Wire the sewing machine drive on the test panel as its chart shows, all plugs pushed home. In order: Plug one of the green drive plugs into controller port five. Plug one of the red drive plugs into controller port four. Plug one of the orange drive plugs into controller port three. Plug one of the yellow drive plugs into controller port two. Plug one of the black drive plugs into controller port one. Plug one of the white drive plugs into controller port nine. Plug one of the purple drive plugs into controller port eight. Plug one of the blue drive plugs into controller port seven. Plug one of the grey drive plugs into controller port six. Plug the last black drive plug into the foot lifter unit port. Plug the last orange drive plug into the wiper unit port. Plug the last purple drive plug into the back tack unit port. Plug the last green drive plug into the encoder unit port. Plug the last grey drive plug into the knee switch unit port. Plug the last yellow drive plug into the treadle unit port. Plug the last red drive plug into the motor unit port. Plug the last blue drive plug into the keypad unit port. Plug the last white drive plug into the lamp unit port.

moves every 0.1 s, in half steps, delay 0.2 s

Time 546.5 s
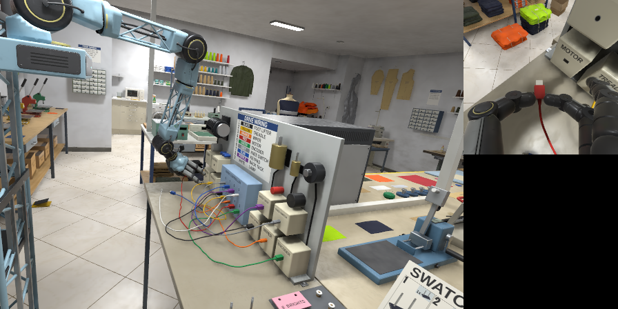C514 R450628602538572558589489455013t500479658i530594676m500515660r470595676e450467543

R505504511498542501500
R504504512500542500500
R506504513500542500500
R507504514499540498500
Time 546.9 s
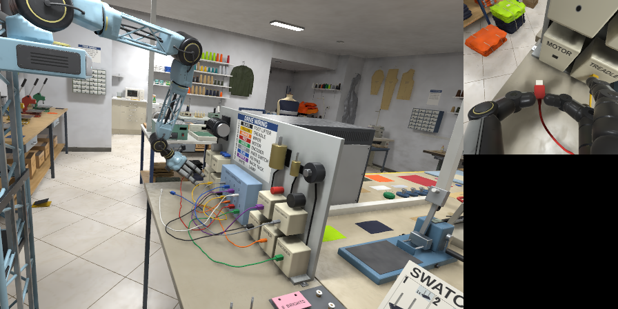C514 R451629604552573544572490432013t500479658i530594676m500515660r470595676e445469549

R509504516497540500500
R517504517498538501500
R529504521500534500500
R544504525500526500500
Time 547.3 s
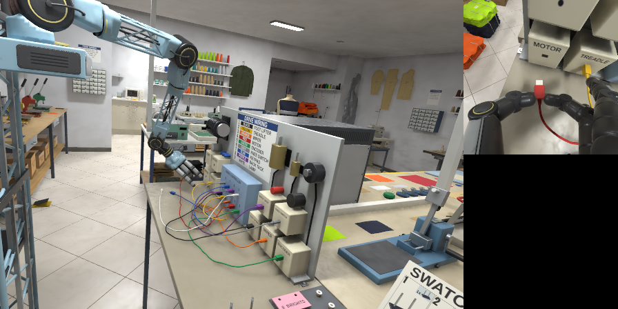C514 R453629607562573527550489414013t500479658i530594676m500515660r470595676e440473553

R551502528500516500500
R546500524500508500500t500518489m500472482r500499500
R533500516500504500500t500517491i500499500m500475485r500499501
R517500507t500515492m500477487r500499501
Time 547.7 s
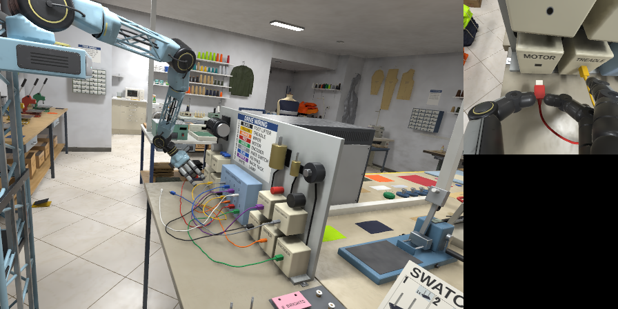C514 R461630611566573515533489406013t500479658i530594676m500515660r470595676e439477553

R507498503t500511494i500497501m500482491r500497502
Rt500510495i500499501m500485492r500498501
hold
R500500500i500501500r500501499
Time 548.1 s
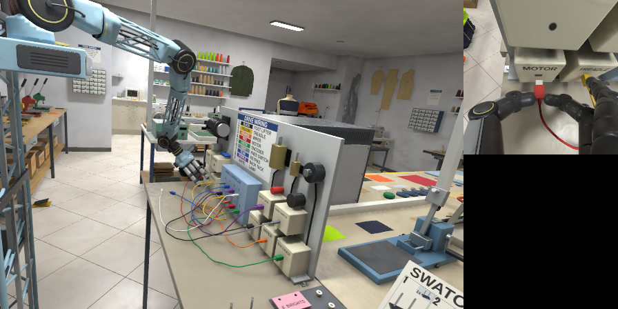C514 R466630614566574514531489406013t500479658i530593677m500515660r470593677e439478553

R503500500502500499500
R507500503503502498500
R508500504505504497500
R509500506507504495500i500501499r500501500
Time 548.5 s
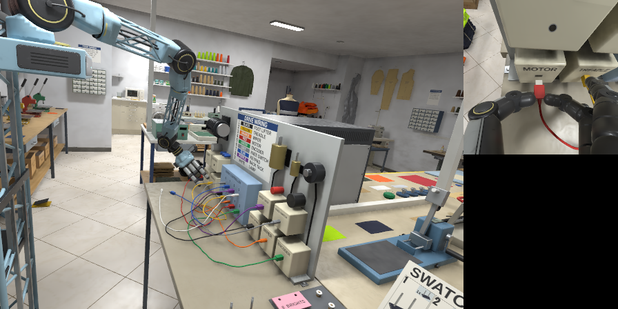C514 R466630614567573514531490406013t500479659i530593677m500515660r470593677e439478553

R509500506505502497500
R509500503
R509500503
R508500501
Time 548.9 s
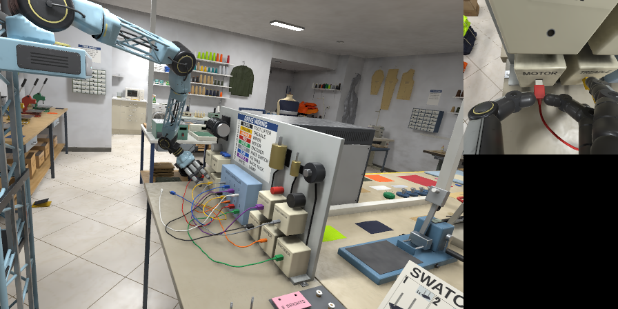C514 R468630615569571515529492405013t500479659i530593677m500515660r470594677e439479553

R507500503
Rt500512493i500501500m500482490
Rt500514492m500479488r500501499
Rt500515491m500477486
